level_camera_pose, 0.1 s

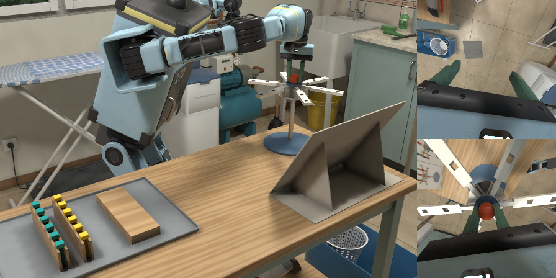R 306 506 1596, 0 100 0, -95 0 30, 31. L 107 532 2111, 0 100 0, -57 0 82, 110. Base. Camera 770, 0 42 91, 100 0 0
R576626649500600500405500530031 L527633778500600500443500582110 B500500500

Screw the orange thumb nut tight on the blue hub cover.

R576626649500600501405500530023
